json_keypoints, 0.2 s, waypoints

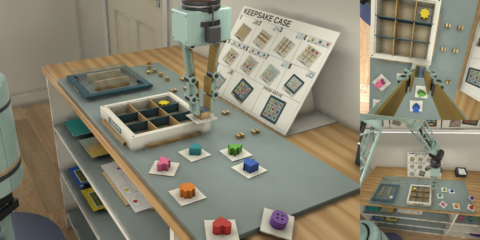R 102 -728 107, -1 -2 -100, 77 -64 1, 27. Base. Camera -879 -1059 546, 84 33 -43, 37 -93 0
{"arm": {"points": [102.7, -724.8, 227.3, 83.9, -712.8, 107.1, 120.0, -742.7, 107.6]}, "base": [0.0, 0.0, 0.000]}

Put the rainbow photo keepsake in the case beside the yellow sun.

{"arm": {"points": [132.2, -683.3, 227.5, 117.8, -672.1, 107.4, 147.0, -696.2, 107.6]}, "base": [0.1, 0.1, 0.000]}
